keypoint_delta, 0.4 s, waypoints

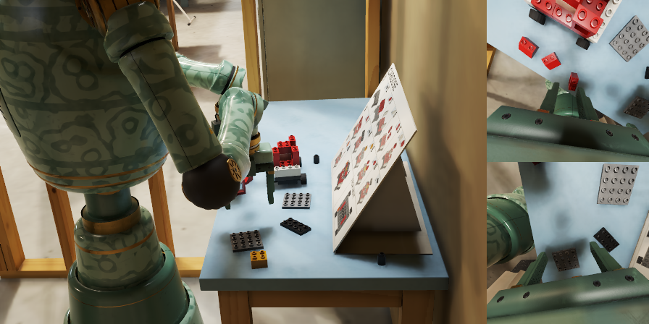R -36 630 1155, 0 100 0, 99 0 10, 82. L -68 623 1330, 0 100 1, 28 1 -96, 34. Base. Camera 1440, -3 42 91, 100 8 0

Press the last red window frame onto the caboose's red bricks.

R485531455501499499500499501 L507509489502500500502501500 B500500500
